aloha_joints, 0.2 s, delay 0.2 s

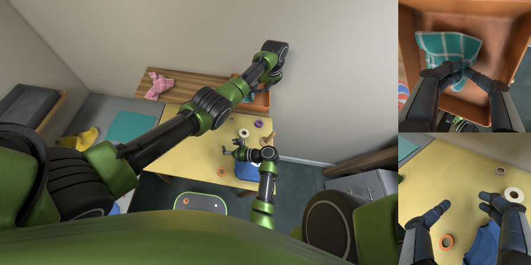R joints 11 -17 110 59 -95 30, 441 -118 171, 61 43 -67, 57 -82 0, 52, tips 0 -35 145, 12 34 146, -12 34 146. L joints -37 65 33 16 -79 123, 671 -205 364, 12 27 -95, 0 -96 -28, 0, tips 0 6 142, 12 -11 145, -12 -10 145. Torso joints 751. Base. Camera 97 6 957, 45 6 -89, 13 -99 0
[-0.639, 1.135, 0.573, 0.282, -1.378, 2.147, 0.00, 0.000, 0.006, 0.142, 0.012, -0.011, 0.145, -0.012, -0.010, 0.145, 0.184, -0.303, 1.919, 1.033, -1.653, 0.522, 0.41, 0.000, -0.035, 0.145, 0.012, 0.034, 0.146, -0.012, 0.034, 0.146, 0.751, 0.000, 0.000, 0.000]

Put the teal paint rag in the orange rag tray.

[-0.618, 1.087, 0.645, 0.358, -1.371, 2.134, 0.00, 0.000, -0.007, 0.135, 0.012, 0.003, 0.139, -0.012, 0.004, 0.138, 0.184, -0.303, 1.919, 1.033, -1.653, 0.522, 0.41, 0.000, -0.035, 0.145, 0.012, 0.034, 0.146, -0.012, 0.034, 0.146, 0.751, 0.000, 0.000, 0.001]
